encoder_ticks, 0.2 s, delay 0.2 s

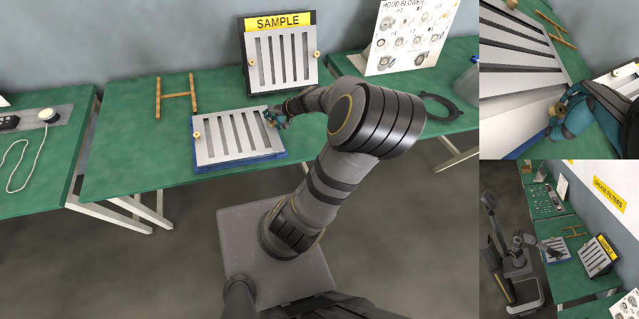R joints 52 15 28 120 45 32 -90, 456 -88 42, 0 -1 -100, 88 48 0, 20, tips 13 17 91, 14 62 92, 6 36 62. Torso joints 467. Base. Camera 4 144 603, 49 -11 -86, -22 -98 0
2642,2214,2372,3412,2561,2414,1022,20,13,17,91,14,62,92,6,36,62,467,0,0,2048

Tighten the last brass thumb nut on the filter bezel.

2614,2440,2392,3107,2285,2820,740,20,13,17,91,13,62,92,6,36,62,467,0,0,2048
